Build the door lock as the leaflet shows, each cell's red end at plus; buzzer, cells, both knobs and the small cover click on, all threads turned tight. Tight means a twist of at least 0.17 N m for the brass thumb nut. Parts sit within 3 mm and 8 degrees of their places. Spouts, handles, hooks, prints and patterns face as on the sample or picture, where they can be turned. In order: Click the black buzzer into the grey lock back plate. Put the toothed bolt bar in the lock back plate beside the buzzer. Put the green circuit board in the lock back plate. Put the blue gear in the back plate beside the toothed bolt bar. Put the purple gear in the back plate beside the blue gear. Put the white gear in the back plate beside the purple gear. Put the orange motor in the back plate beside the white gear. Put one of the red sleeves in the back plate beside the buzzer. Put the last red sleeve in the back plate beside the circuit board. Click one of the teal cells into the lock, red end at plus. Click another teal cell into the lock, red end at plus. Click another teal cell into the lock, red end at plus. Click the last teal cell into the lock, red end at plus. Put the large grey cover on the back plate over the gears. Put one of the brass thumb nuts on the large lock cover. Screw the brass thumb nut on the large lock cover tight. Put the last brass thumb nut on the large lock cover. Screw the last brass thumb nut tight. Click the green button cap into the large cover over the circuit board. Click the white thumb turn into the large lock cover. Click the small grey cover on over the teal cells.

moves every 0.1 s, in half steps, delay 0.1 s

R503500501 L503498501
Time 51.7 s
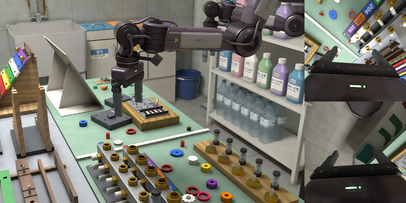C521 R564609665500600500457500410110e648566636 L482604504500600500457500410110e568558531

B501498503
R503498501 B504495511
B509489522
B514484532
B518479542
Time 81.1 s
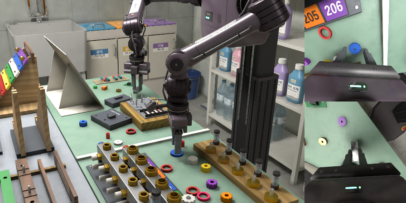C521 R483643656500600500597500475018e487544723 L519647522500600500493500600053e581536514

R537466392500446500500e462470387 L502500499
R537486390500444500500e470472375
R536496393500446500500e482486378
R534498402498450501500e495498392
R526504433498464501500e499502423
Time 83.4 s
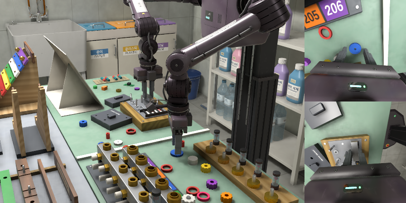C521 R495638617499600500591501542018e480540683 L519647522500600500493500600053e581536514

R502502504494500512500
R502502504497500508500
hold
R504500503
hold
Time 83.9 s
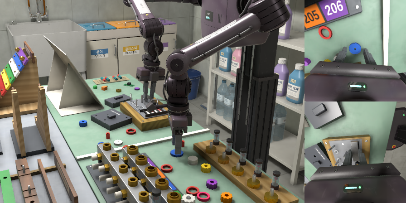C521 R495640617490599496590511542018e479540683 L519647522500600500493500600053e581536514

R504498505
R504498505
R504500505502500495500
R504500505506500488500
R504500503507500486500
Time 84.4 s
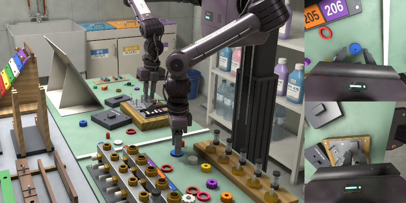C521 R496640617491600496590509542018e479540683 L519647522500600500493500600053e581536514

R504500503505500487500
R504502500
R504504498501500497500
R502504499
hold
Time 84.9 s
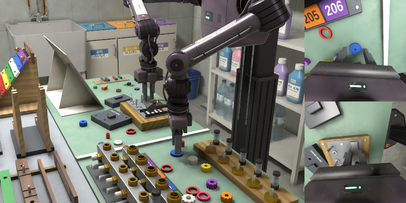C521 R496641617500600500591500542018e480541682 L519647522500600500493500600053e581536514

hold
hold
R501498502500500500500
hold
hold
hold
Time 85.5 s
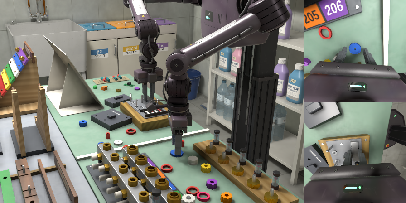C521 R496641616500600501591500542018e480541681 L519647522500600500493500600053e581536514

R501500502500500500510
R501500502500500500505
hold
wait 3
R502496504
R502488504
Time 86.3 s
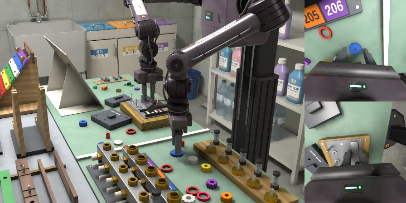C521 R496641616500600501591500542023e480541681 L519647522500600500493500600053e581536514

R498480510498498501500
R493476528498492501500
R485478553500486500507
R476488584500478500500
R468496606500472500500
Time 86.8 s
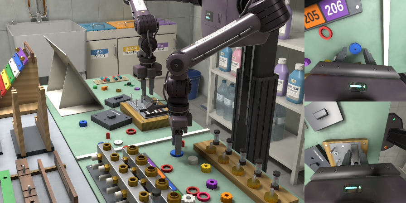C521 R494636622500600500588500547023e479538688 L519647522500600500493500600053e581536514

R465500614499470498500e516484610
R464500616500470500500e526482612
R466498616500468500500e536486609
R466498616500468500500
R466500616500470500500
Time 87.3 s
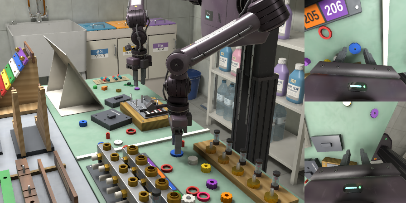C521 R484636652500600499571500570030e485534719 L519647522500600500493500600053e581535514

R466502616503470501500
R463504615503468501500
R466512611500468500500
R470530600500472500500
R477542582500478500500
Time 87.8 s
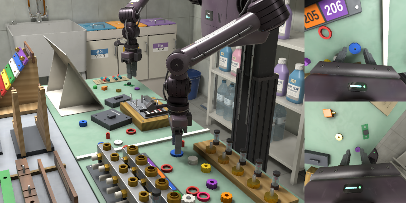C521 R474637684500600500548500588030e502536744 L519647522500600500493500600053e581535514

R485538552501486502500e516518515
R494528525501492502500e504516503 Le497506499
R499512507e499508498
hold
hold
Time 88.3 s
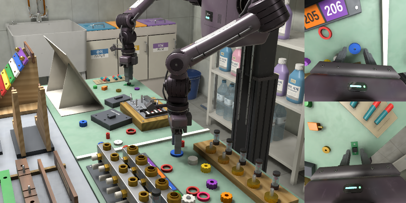C521 R470646696500600500537500593030e508540749 L519647522500600500493500600053e581536514

hold
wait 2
R504498498
R503498496
hold
hold
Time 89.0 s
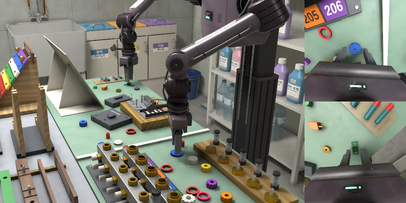C521 R470646696500600500537500593030e508540749 L519647522500600500493500600053e581536514

hold
R503502501
R503508501500502500500
R503516501
R501522502
R501518502
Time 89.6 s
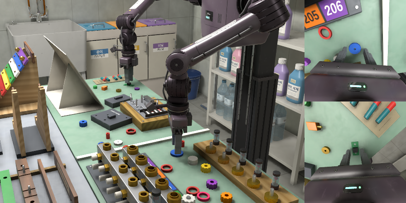C521 R471648696500600500538500593030e507540748 L519647522500600500493500600053e581536514

R502510499
R502504499
hold
hold
R503498501500500500479
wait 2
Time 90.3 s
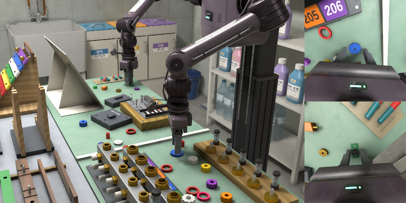C521 R471651696500600500538500593030e506541747 L519647522500600500493500600053e581536514

R502498499
hold
hold
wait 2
R503492501
R502482499500498500500
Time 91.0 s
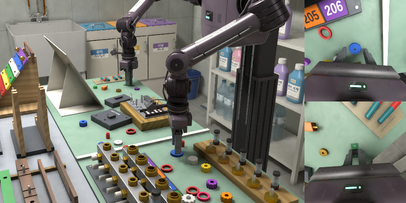C521 R471651696500600500538500593016e506541747 L519647522500600500493500600053e581536514

R502460486500488500500
R506442466500474500500
R511432435500452500500
R513428405500430500500
R514434389502416499500e434474430
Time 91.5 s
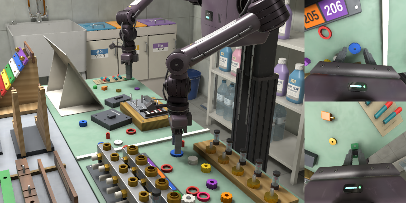C521 R472639688500600499518501598016e505539747 L519647522500600500493500600053e581536514

R517446381500410500500e429468416 Le493496503
R517464381500410500500e433472405
R518484383500410500500e438480397
R518496383500410500500e446488386
R517498381497410499500e458488383
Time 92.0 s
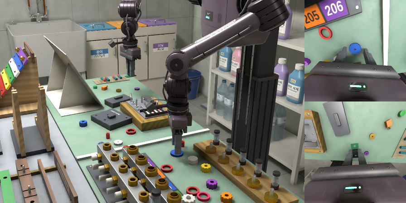C521 R475627656500600501438499579016e487532723 L519647522500600500493500600053e581535515

R517498381497412499500e470488379
R515498382498410501500
R516498384498410501500
R517498386498412501500
R516500402498424501500
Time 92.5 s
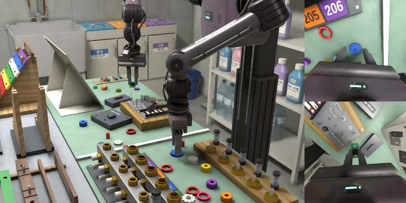C521 R480627623500600500400500504016e480528691 L519647522500600500493500600053e581535514

R511504424500440500500
R506514457500464500500
R503520483498484501500
R502516499
hold
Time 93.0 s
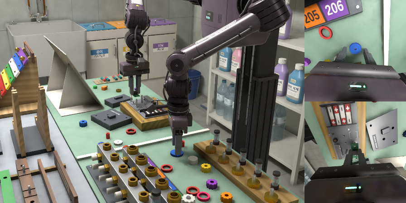C521 R482630605500600501409500458016e482529672 L519647522500600500493500600053e581535514

hold
R501498502500500500500
hold
hold
hold
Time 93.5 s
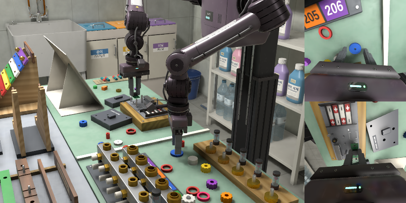C521 R482631605500600500409500458016e482529672 L519647522500600500493500600053e581535514

hold
R501498506
hold
hold
hold
R502502504 L500506500
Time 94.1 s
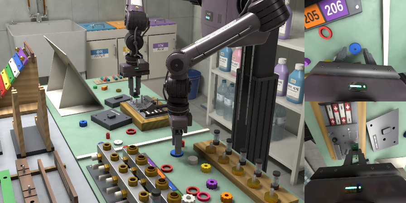C521 R482631605500600500409500458016e482529672 L519647522500600500493500600053e581535514

R500506504 L498512501e490518502
R500512504 L498516501e492524502
R502518504 L501514502500500500478e494522501
R504520503
R502522504 L503500501
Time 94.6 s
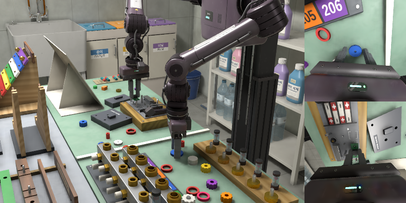C521 R482634606500600500409500458016e482531672 L519651522500600501493499600053e580539515

R501524502
R501522502
R501516502
R502510504
hold
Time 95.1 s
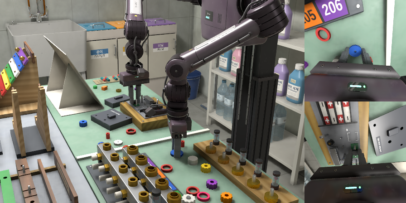C521 R482640606500600500409500458016e482534671 L519651521500600500493500600038e580539514

L502498504498500501490
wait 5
R501500502500500500510
R501500502500500500505
hold
hold
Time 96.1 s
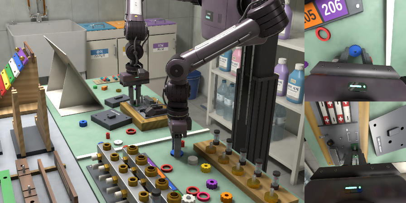C521 R482640606500600500409500458016e482534671 L519651522500600500493500600038e581539514

R501500502
hold
hold
hold
R502490504 L501492502
R502480504 L500482504
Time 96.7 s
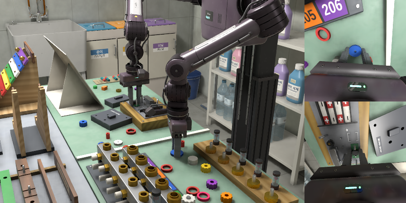C521 R482640606500600500409500458021e482535670 L519651522500600500493500600038e581539514

R502462504 L497460517
R501450511500502500514 L489440534
R501456535500504500500 L480430565
R501472564499508498500 L471428593
R498488594499514498500e492484581 L465436609e441474521
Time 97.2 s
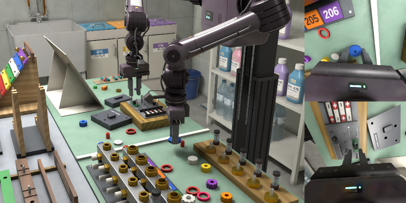C521 R482631608500600500409500459021e481529676 L516639529499600500492500600038e581535514

R498496614500516500500 L462450615
R499498620500518500500 L462470615
R502500621500518500500 L464488616
R502502621500518500500 L463496615
R502508621502518499500 L463498615e415504558
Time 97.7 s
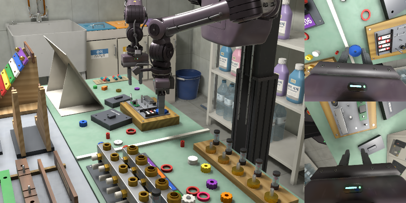C521 R481629638500600499404500473035e481527704 L506628560500600499493501600038e563531522

R501524619502518499500 L463500615e418496565
R501542619500516500500e549542605 L463500615e419486578
R501558610500516500500e554560596 L463498613e424492587
R501564597501514502500e548550573 L463498610
R502552565501510502500 L467500604
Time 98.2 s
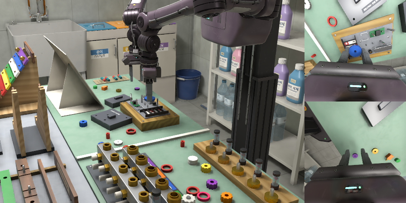C521 R481638670501600499401501490035e494535735 L495628591500600499493501600038e541530541

R502534532 L474500590
R502516508 L481506558
R502504499502502499500 L489512529
L499512512
L503506501
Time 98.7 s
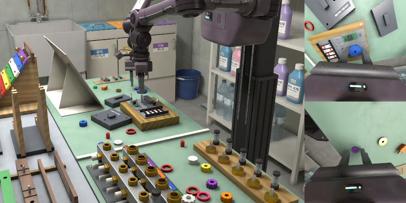C521 R481647680500600500400500495035e498539740 L488630612500600500493500600038e531533558

L504502498
hold
hold
hold
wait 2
R505498496 L503498496
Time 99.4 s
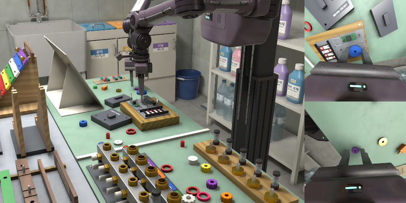C521 R481647680501600500400501495035e498539740 L488631612500600500493500600038e530534559

hold
hold
hold
R502506499 L504502498
R502512499 L504506498
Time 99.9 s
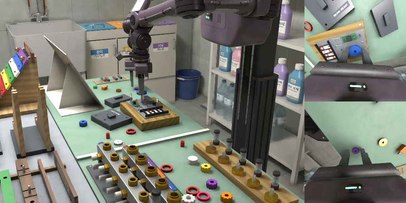C521 R481647679500600500400501495035e498539740 L488631612500600500493500600038e531534558

R502516499 L504512498
R502514499501500502478 L503518501
R503508501 L503522501
L504522498
R502498499 L504522498
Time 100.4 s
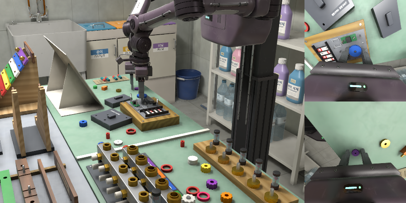C521 R481651679500600501400500495031e497540739 L488635612500600500493500600038e530536559

L504522498
L502520499
L502514499
R502498499500500500490 L504506498
hold
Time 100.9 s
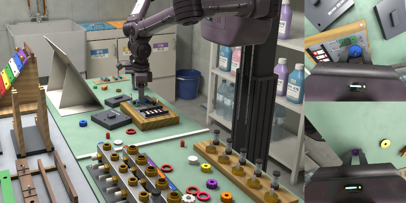C521 R481651679500600500400500495021e497540739 L488641612500600500493500600038e530540560

L504502498
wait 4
L502498499
hold
hold
hold
L504498498500500500510
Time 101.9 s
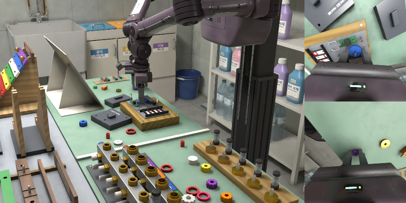C521 R481651679500600500400500495021e497540739 L488641612500600500493500600038e530540560

L504498498500500500506
hold
hold
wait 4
L502494499
L504484498
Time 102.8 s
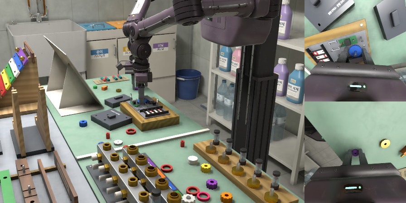C521 R481651679500600500400500495021e497540739 L488641612500600500493500600044e530540560

R504492498 L504464498
R505480496 L501450493500496500497
R504460485 L496456473500484500500
R507442468 L490470447500468500500e514474473
R512430432e467478463 L482484415502450499500e521476461
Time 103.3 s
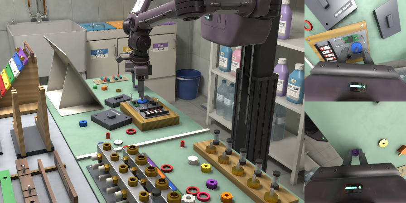C521 R481647678500600500400500495021e497539739 L488632610500600500487500599044e531535557

R517430404e449474429 L476494394502438499500
R519440385e441472408 L475500381500432500500
R520454382e446480395 L475502381498430501500
R520472382e453488387 L474498384498430501500
R521488384e462494383 L475502386500430500500
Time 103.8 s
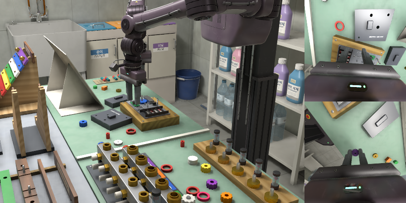C521 R485630652500600501400500495021e485533720 L481631581500600500435500576041e538533544

R522496383 L475516386500430500500
R521498380e485494374 L477534385498430501500
R520500382e497486377 L477552391498434501500
R518500388e508492386 L481560403498442501500
R516506408 L487554435498460501500
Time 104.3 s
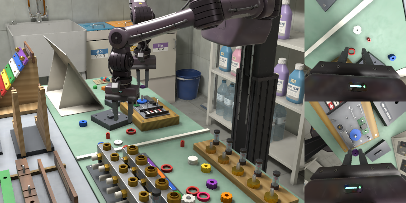C521 R490629620500600501400500495021e480531686 L473638550501600500402501519041e541541540

R512512432 L491538467499478503500
R508528465 L498518490
R504540489 L501504502500498500500
R501530502
R500516504
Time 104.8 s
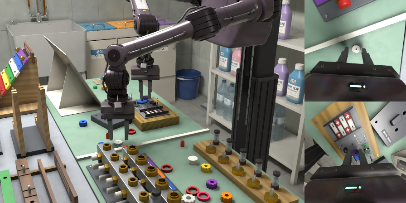C521 R493635603500600501400500495021e482535669 L471647540500600500400500498041e539548543

hold
hold
hold
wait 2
L504496505
R500500504 L505496506
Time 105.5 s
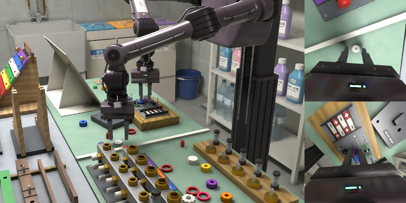C521 R492637604500600500400500495021e482536669 L471647540500600500400500498041e539548543

hold
R502498504
hold
hold
R501500502 L499506503e487504524
R502504504 L496514502e484510532
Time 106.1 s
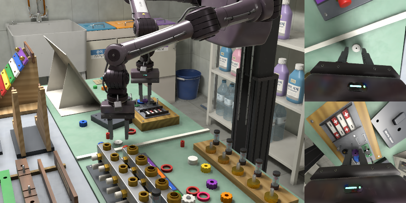C521 R492637604500600500400500495021e482536670 L471647540500600500400500498041e540548543

R502510504 L500516500
R502514504 L504516503498500501478
R501514502 L504508503
R501514502 L504500503500500500500
hold
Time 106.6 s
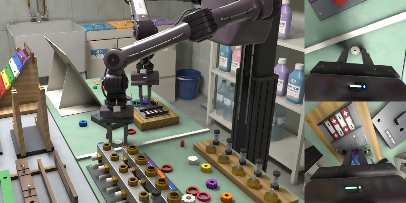C521 R492640604500600500400500495021e482537669 L470651540500600500400500498041e538550546

R501502502
hold
hold
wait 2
R501500502498500501510 L505498502500500500490
R501500502498500501506
